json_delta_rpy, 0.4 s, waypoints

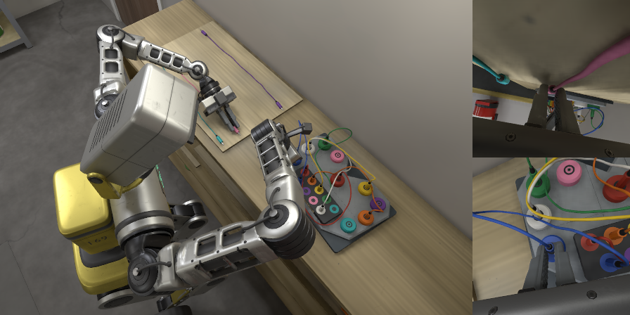R 493 0 65, 52 6 -85, 12 -99 0, 11. L 372 189 25, 26 -82 -51, 95 30 0, 11. Base. Camera 157 -435 928, 17 48 -86, 94 -35 -1

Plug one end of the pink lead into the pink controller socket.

{"right": {"position": {"x": 0.2, "y": 0.3, "z": -20.8}, "rotation": {"roll": 0.0, "pitch": 0.6, "yaw": 0.1}, "grip": 0.00}, "left": {"position": {"x": 0.9, "y": 0.8, "z": -0.4}, "rotation": {"roll": 0.2, "pitch": -0.1, "yaw": 0.0}, "grip": 0.00}, "base": {"forward": 0.1, "left": 0.1, "turn_left": 0.0}}
